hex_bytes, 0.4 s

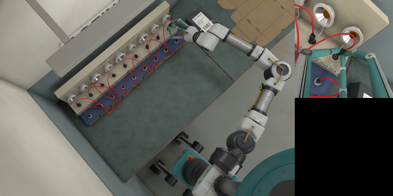R 128 1380 678, -60 54 59, 67 -7 74, 6, tips 0 -17 197, -2 3 198, -7 1 201. Base. Camera 1525, 0 98 18, 100 0 0

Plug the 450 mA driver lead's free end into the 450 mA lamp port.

7E07ED80D79D7C0757B4E800800800800800800800800800800800800
